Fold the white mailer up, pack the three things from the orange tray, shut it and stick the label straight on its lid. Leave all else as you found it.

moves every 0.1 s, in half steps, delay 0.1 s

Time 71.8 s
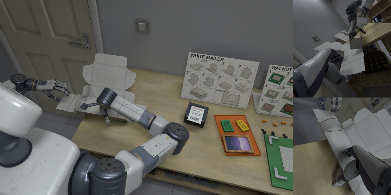C546 R449717424505599489465512593096t515488623i521606624m504613625r488607622l472603603e527678367 L385717457557582503418558495059t515490624i521416625m504416625r488415621l472413610e305679385

Rm500505499 L531512497l500500499
Rm500503499 L531490497501500502500
Rm500502500 L523464499e493480507
Rm500500501 L517442501499504503500t501499500
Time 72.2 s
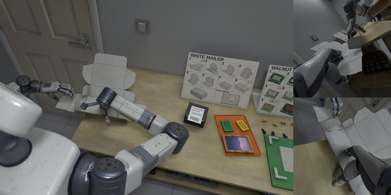C546 R449717424505599488465513593096t515488623i521606624m504613624r488607622l472604602e527678367 L391716456557582504418557495062t514493624i521416625m504416625r488415621l472413609e306680386

Rm500500501 L524426497499510506500
Rm500499501 L538420493499514510500t501497500
Rm501497501 L555422489500518514500t501496500
Rm501496502 L564432488499518517500
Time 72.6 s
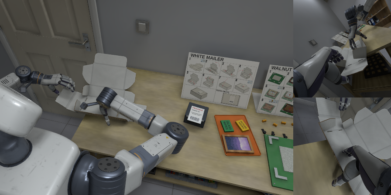C546 R449717425505599488465513593096t515488623i521606624m504612624r488607622l472604602e527678367 L396703455553585500415553501062t515493624i521416625m504416625r488415621l472413609e306675390

R503518498m501495502 L572444487499516517500t500496501e537468550
Rm501494502 L576454485501514516500t500495501
L574470486501512516500
Rm500493503 L574480486502510515500
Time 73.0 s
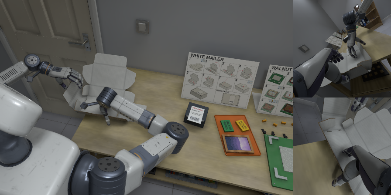C546 R449717425505599488465513593096t515488623i521606624m504611624r488607622l472604602e527678367 L409692452542590495410543510060t515491625i521416625m504416625r488415621l472413609e313669399

Rm500492503 L572488487501506513500
R508518495m500491503 L570492487502504511500
R528518492m500490503 L562496489502504506500
R546518487m500489503 L557498490t500498499
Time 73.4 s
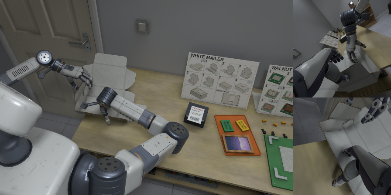C546 R449717425505599488465513593096t515488623i521606624m505611624r488607622l472604602e527678367 L423690448534594494407534515059t515490625i521416625m504416625r488415621l472413609e322667406

R559518484m499488503 L556500491500500500500e531496518
R560518483m498487503 L556500491t500498499
R561518485m498487503 L552502493
R555518486 L548502493t499499500
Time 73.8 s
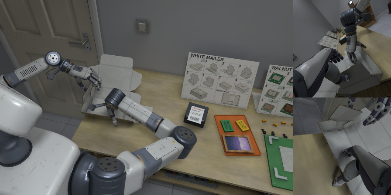C546 R459717423505599489464513593096t515488623i521606624m506609625r488607622l472604602e533677361 L433689446533594494407534515059t516490624i521416625m504416625r488415621l472413609e329667410

R536518489m497488503 L529502498
L502504503499498498500
Rt501500500 L463508512497496492500
L431512518498494485500
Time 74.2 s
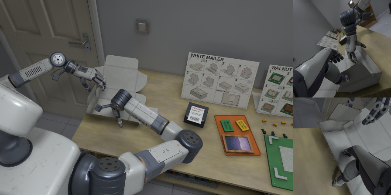C546 R464716422505599489464513593096t515487623i521606624m504605626r488607622l472604602e538676357 L437689446534594494407535514059t515490624i521416625m504416625r488415621l472413609e333667412

L416518520498492482500t499500500
Rt500501500m499492502 L417522519498490485500e435518454
L420530520499490487500e443514456
Rm500493502 L423532521501490487500t500491500i500508500m500508500r500508500l500510500e448514455
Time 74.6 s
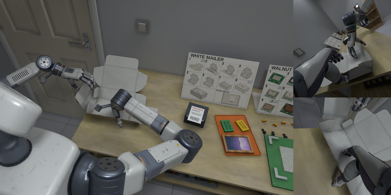C546 R464716422505599488464513593096t515488623i521606624m503604626r488607622l472604602e538676357 L420693450545589496411546508059t514490624i521416625m504416625r488415621l472413609e318672402

Rm500494502 L419530521506490487500t501488500i500512500m500512500r500512500l500514501e448512452
R504520495 L414520521511488488500t501488500i500512500m500512500r500512500l500513500
Rm500495502 L408508523520486490500t501499500i500501500m501500500r500506500l500504500
L417502519521486492500t501490498i500505499m500502499r500504500l500503500
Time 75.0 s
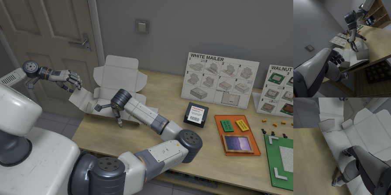C546 R464716422505599488465513593096t515488622i521606624m503604626r488607622l472604602e538676357 L405697453552585504415552505036t515479624i521428625m504427625r488427621l472427609e310673395

Rm500496501 L449500513514490496500t500498500i500503500m500504500l500501500
Lt499497500m500504500r500502500
Rm500497501 L502502503500500500500i500499500m500499500
Rm500497502 Lt501488498i500506499m500502500
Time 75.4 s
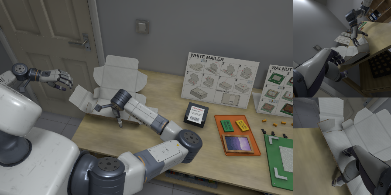C546 R464717422505599488465513593096t515488622i521606624m504604625r488607622l472604602e538676357 L396697455554583514416554504031t515476624i521430625m504429625r488430621l472428609e303673387

Rm500498502 Lt500499500i500501500m500501500
Lt501493499i500505500m500503500
Lt499506501i500498500m500501500
Rm500499502 Li500498500
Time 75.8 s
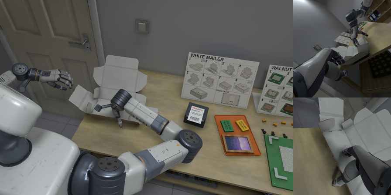C546 R464717422506599488465513593096t515488622i521606624m504604625r488607622l472604602e538676357 L397697456554583514416554505023t516470623i521434625m504431625r488430621l472428609e303673388

hold
hold
Rm500500502
hold
Lt500501500
Rm501501501
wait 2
Rm500502501
hold
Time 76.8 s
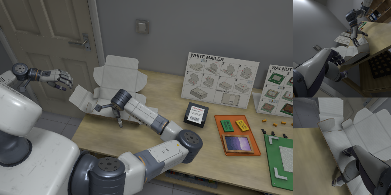C546 R465716422506599488465513593096t515488623i521606624m504605626r488607622l472604602e538676357 L397696455554583514416554505030t515476624i521431625m504431625r488430621l472428609e304673388

hold
Rm500502501
Rm500503500
hold
hold
Rm500503501
hold
Rm500503501
Rm500504501
hold
hold
hold
hold
hold
Rm500505501
hold
hold
hold
hold
Rm500506500
hold
hold
hold
hold
Rm500506499
hold
hold
hold
Rm499506500
hold
hold
hold
Rm500506501
hold
hold
hold
Rm500507500
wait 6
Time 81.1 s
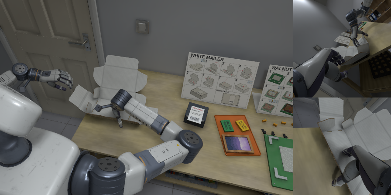C546 R465716421506599488465513593096t515488623i521606624m504606625r488607622l472604602e538676357 L397696455554583514416554505030t515476624i521431625m504431625r488430621l472428609e304673388

hold
hold
hold
hold
Rm500508499
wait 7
Rm500508500
hold
hold
R502526499 L505508504500504500500
R502534499 L510512501502510499500
R507536503489490498500 L510510501
R510534505488476496500 L507508503
R516534506485466495500
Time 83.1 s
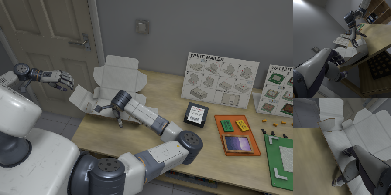C546 R465717422506599490463511592096t515488622i521606624m504605625r488607622l472604602e538676356 L398697455555582512417555509030t515476624i521431625m504431625r488430621l472428609e305674389

R517534508485462495500m500510500
R519532507485462495500t498500500
R519532507485462495500
R519532507484462494500m502507501
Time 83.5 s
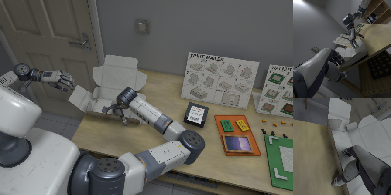C546 R467717424509599492443512581096t516488623i521606624m503607624r488607622l472604602e540674355 L398698455555582512417555509030t515476624i521431625m504431625r488430621l472428609e305675389

R519532507484464494500
R512532504484474494500t498501500
R507532500t498502500
Rm503505502
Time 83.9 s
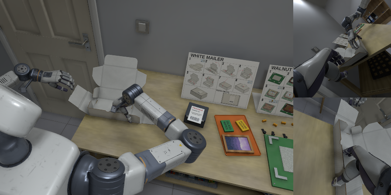C546 R470717426511599494426513566096t516488623i521606624m503609624r488607622l472604602e540672356 L398698455555582512417554509030t515476624i521431625m504431625r488430621l472428609e305675389

Rt498502500
Rt498503501m503504502
Rt498503501m503504501
hold
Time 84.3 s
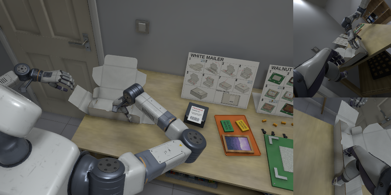C546 R470716426511599494426512566096t515491623i521606624m503608625r488607622l472604602e540672355 L398698455555582512417554509030t515476624i521431625m504431625r488430621l472428609e305675389

Rm504503501 L500504507
Rt499501500
Rm504502501
Rm504501501
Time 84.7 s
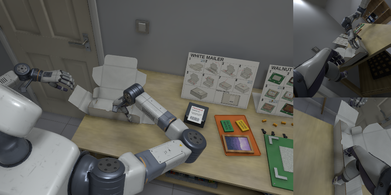C546 R470717426511599494426512566096t516492623i521606624m504609625r488607622l472604602e540672355 L398698455555582512417554509030t515476624i521431625m504431625r488430621l472428609e305675389

L500504504
hold
Rm503500502
hold
hold
Rm503499502
hold
hold
Rm504498502
hold
Rm504497502
hold
Rm503497502
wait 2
Rm503496503
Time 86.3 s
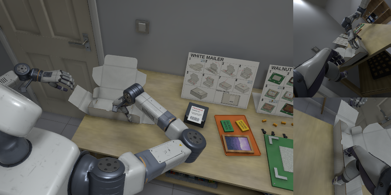C546 R470717426511599494426512566096t515492623i521606624m504607625r488607622l472604602e540672356 L398698455555582512417555509030t515476624i521431625m504431625r488430621l472428609e305675389

hold
hold
Rm503495503
hold
hold
hold
Rm503494503
hold
Rt498501500
hold
Rm503493504
hold
hold
hold
Rt499500500m503493503
hold
hold
hold
hold
Rm503492502
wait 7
Rm503491503
hold
Rm503491504
hold
hold
hold
Rm503491503
hold
hold
Rm503490503
hold
hold
hold
Rt498501499
hold
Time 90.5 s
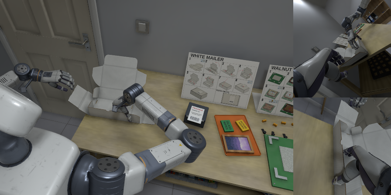C546 R470717426511599494426512566096t516491623i521606624m504607625r488607622l472604602e540673356 L398698455555582512417555509030t515476624i521431625m504431625r488430621l472428609e305675389

hold
L486522504497500499500
L474542504497498499500
L482552502
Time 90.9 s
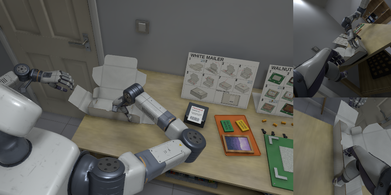C546 R470717426511599494426512566096t516492622i521606624m504606625r488607622l472604602e540673356 L396701455556582512417555508030t515476624i521431625m504431625r488430621l472428609e305676388

L503548501
L525536498500502500500e510512505
Re492496514 L536524496500504500500t500507500i500493500m500493500r500493500l500493500
L544494495500506500500t500512500i500488500m500490500r500488500l500489500
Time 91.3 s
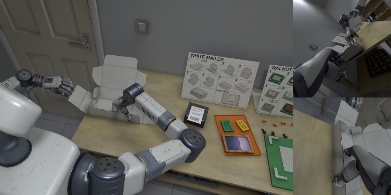C546 R470717426511599494426512566096t515492622i521606624m504606625r488607622l472604602e540673356 L397708455556582512417555508030t515476624i521431625m504431625r488430621l472428609e306678387

L555468493498506501500m500488500
L567452493499506503500m500490500l500494500
L573456492500508507500
L577468491501508509500m500496500
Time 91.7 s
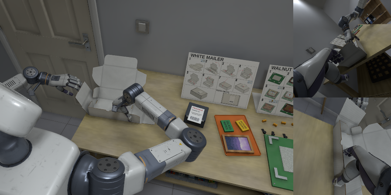C546 R470717426511599494426512566096t515492622i521606624m504606625r488607622l472604602e540671356 L408701453555583509417554512053t514487624i521419625m504418625r488418621l472416609e310678392

L578480493501508509500e540490541
L573496492e538496533
L562508494m500499500e533504522
Rm504491503 L552520493e527512513
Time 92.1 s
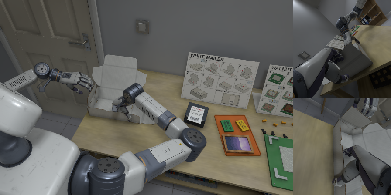C546 R470717426511599494426512566096t516492622i521606624m504606625r488607622l472604602e540672356 L423698450551585507415550516055t515488624i521419625m504416625r488418621l472416609e317676399

L546530494m500501501
Rt499500500 L540540496501500502500i500495501m500502501
L531540497500500504500i500494501m500503500
L519530497i500494501
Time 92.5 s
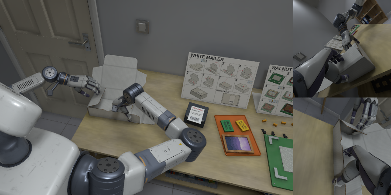C546 R470717426511599494426512566096t516492622i521606624m504606625r488607622l472604602e540672356 L431703449551586508415550516054t515488624i521420625m504418626r488418621l472416609e323679402

L508518502i500495501
L502512503i501497500
Li501498500
Li501500500
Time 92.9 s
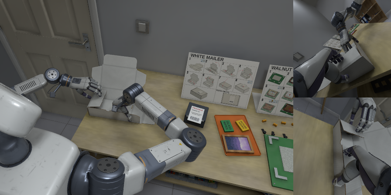C546 R470717426511599494426512566096t516492622i521606624m504606625r488607622l472604602e540672356 L432704449551586508414549516055t515488624i521416626m504419625r488418621l472416609e324680402

R503534486487504494500t499496500i500504498m504497501r500504498l500504497
R500536481488518496500m504498500 Li501501500
R497536476491530496500m504498500
R493534474492536498500t500497499m503497501l499504498 Li501502500
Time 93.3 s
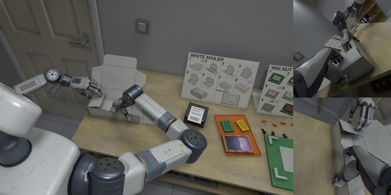C546 R470717425509599494432511572096t515488622i521609623m505609623r488610620l473605602e541672355 L432704449551586508414549516055t515488624i521416625m504419625r488418621l472416609e324680402

R492516477492530498500t500496499m503496502
R496486483m502495503 Li501502500
R499448491t500498499l500500499 Li501503500
R498410494492500495500m500496502
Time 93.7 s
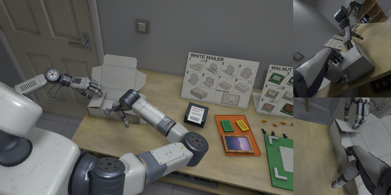C546 R469714421507599491444511582096t515484621i521610622m507607625r488611620l472608599e542672353 L432705449551586507415549516055t515488624i522417625m504419625r488418621l472416609e324680402

R501396494494502499500m498503499
R507404503496506505500m497504498l500500501 Li500504500
R516426518494514513500t500511503i500487503m497488500r500487502l500490507
R528450537491522520500m499488501l500490506 Li499505500
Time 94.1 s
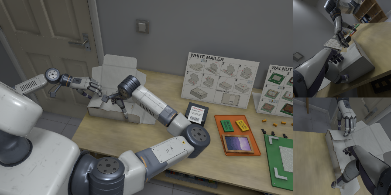C546 R469697421505599489446512583096t515484621i521610622m505609624r488611620l472608599e542666356 L432705449551586508414549516055t515488624i522417625m504419625r488418621l472416609e324680402

R536466548492526524500t500509503m500491501l501490505e505488497
R540472555491528527500t500504502i500490501m500487501r500488500l501490504e506492494 Li499505500
R538472556492530529500i500486500m500487500r500488500l500488503 Li500506500
R540474555492530529500t500502500i500487500m500488500r500489500l499491502 Li500506501
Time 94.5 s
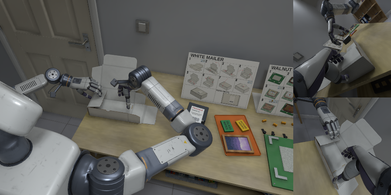C546 R475690430486598484460510591083t515494625i521593625m504592625r488593622l474590609e543663356 L433705449551586507414549516055t515488624i521417625m504419625r488418621l472416609e324680402

R537474555494530528500t500510500i500489500m500495500r500489500l499498500
R540474555493530526500t500510499m500495500r500495500l499503498
R538474556491530527500t500510499m500495500r500495500l499504498
R537476555492530529500t500510500l499504498
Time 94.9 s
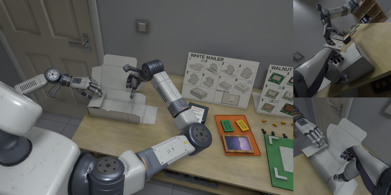C546 R482684441465592483478509597062t515504625i521580625m504582625r488582622l474582611e543663356 L433704449551586507415549516054t515488624i521418626m504419625r488418621l472416609e324680402

R537476555492530529500t500503500i500498500l499500498 Li500506499
R538476552493528526500t500512499i499493499m500496499
R538474552493528526500t500503500i500499500m500499500
R537474555494530528500t500512499i500496499m500498499
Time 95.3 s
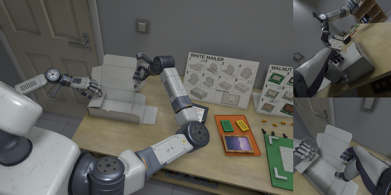C546 R488678451445583487495512599048t515514624i521576625m504577625r488580622l473581610e541664359 L433704449551586507415549516054t515488624i521418626m504419625r488418621l472416609e324680402

R536476553492530529500t500499500i500504500m500502500
R536478553491530527500
R529488553492530529500m500502501e489496516
R517504556495528529500
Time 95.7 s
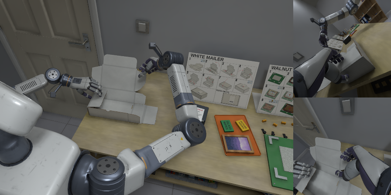C546 R495673462429570496512518598048t515516624i521578625m504579625r488580622l473582609e539663362 L433704449551586507415549516054t515488624i521418625m504419625r488418621l472416609e324680402

R506524558495528529500 Li499507499
R495538563496526531500
R492538550499522524500
R495524529
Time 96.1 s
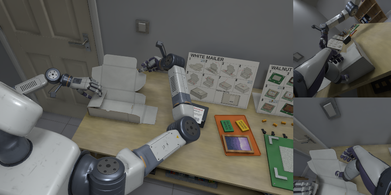C546 R495677475415553509526525593050t515515624i521579625m504579625r488580622l473582609e533667367 L433705448551586507415549516054t515488624i521418625m504419625r488418621l472416609e324680402

Li500507500
hold
R500500500500500500500
R498504504
R493514519
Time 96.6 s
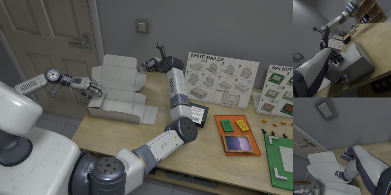C546 R495678476415551511527525593050t515515624i521579625m504579625r488580622l473582609e533668367 L433705449551586507415549516054t515488624i521418625m504419625r488418621l472416609e324680402

R485522533
R467518533
R447508522 Li501507500
R439500508
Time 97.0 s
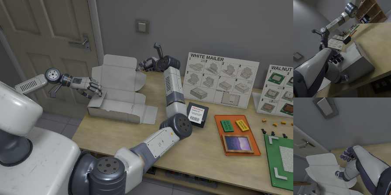C546 R490681481415551511527526593050t515515624i521579625m504579625r488580622l473582609e528668371 L433705449551586507415549516054t515488624i521418625m504419625r488418621l472416609e324680402

R440492498502498496500
R451482479506494491500
R456468461509488487500e524490482
R462464448510486486500
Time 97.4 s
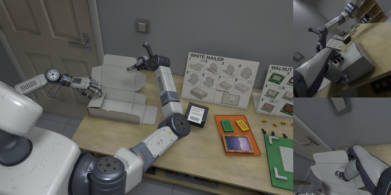C546 R478678478417555510525521595050t515515624i521579625m504579625r488580622l473582609e529668371 L433705449551586507414549516053t515488624i522420626m504419625r488418621l472416609e324680402

R463462445510484486500 Li499506499
R465470444509486485500i500500501 Li499503499
R469476444508486483500
R471482443510486482500 Li500499500
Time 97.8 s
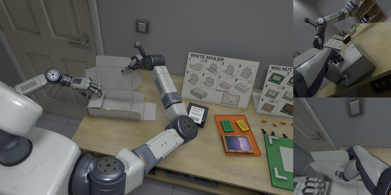C546 R472672466423563506518512598050t515514624i521580626m504579625r488580622l473582609e534666366 L433705449551586507414549516051t515488624i521424625m504419625r488418621l472416609e324680402

R475486442508486483500
R477488441508488483500i501499500 Li500498501
R477488441508488483500 Li500497501
R476488440508486483500 Li500497501
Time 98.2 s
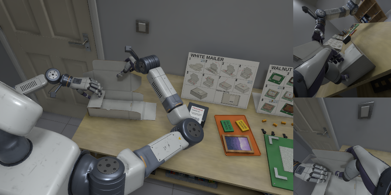C546 R467669455430572504510504599050t515514624i521579626m504579625r488580622l473582609e538665362 L432705449550586507414549516053t515488624i521422625m504419625r488418621l472416609e324680402

R478488443508488483500e520484480 Li500497500
R485492462505492490500i499500500
Li501498500
R497500499500498500500i500499499 L501502502500500500500
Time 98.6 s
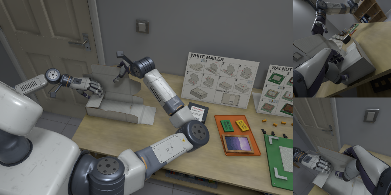C546 R465668447436577504505500600051t515514624i521580626m504579626r488580622l473582609e541663359 L432705449550586508414549516054t515488624i521419625m504419625r488418621l473416609e324680402

Ri500499499
hold
R500500500 L498508501502500506500l499501500
Ri500498500 L497518499502502515500
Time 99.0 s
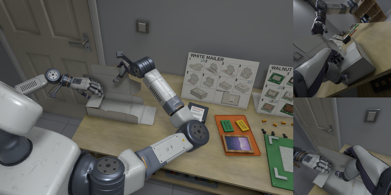C546 R464668447436577503505500600051t515514624i521580625m504579626r488580622l473582609e541663359 L432705449550586508414549516054t515488624i521418626m504419625r488418621l473416609e324680402

L499524498504504526500t500495500i500505500m500505500r500505500l499505500
L503524498503502531500i500505500l500505500
Ri501498500 L506518498504502533500t500495500i500499500m500499500r500505500l500505500
Ri501499500 L503514501506500532500t500496500m500497500r500504500l500504500
